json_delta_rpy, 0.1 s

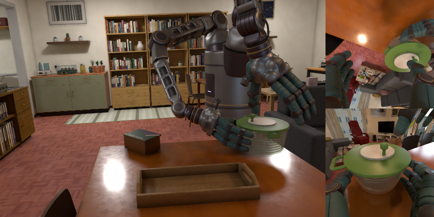R 171 466 66, -76 59 -28, 61 79 -1, 178, tips 0 -109 232, 37 103 234, 0 97 235, -37 91 235. L 154 638 217, -37 0 -93, 24 -96 -10, 196, tips 0 114 232, 37 -111 235, 0 -111 235, -37 -111 235. Camera 789 1448 466, -21 -95 -23, -97 23 -4

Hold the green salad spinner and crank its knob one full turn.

{"right": {"grip": 0.89, "middle": {"middle_x": 0.0, "middle_y": 1.4, "middle_z": -0.1}, "ring": {"ring_x": 0.0, "ring_y": 1.0, "ring_z": 0.0}}, "left": {"grip": 0.88, "thumb": {"thumb_x": 0.0, "thumb_y": -2.4, "thumb_z": 0.3}, "index": {"index_x": 0.0, "index_y": 3.8, "index_z": 0.2}, "middle": {"middle_x": 0.0, "middle_y": 3.8, "middle_z": 0.2}, "ring": {"ring_x": 0.0, "ring_y": 3.8, "ring_z": 0.2}}}
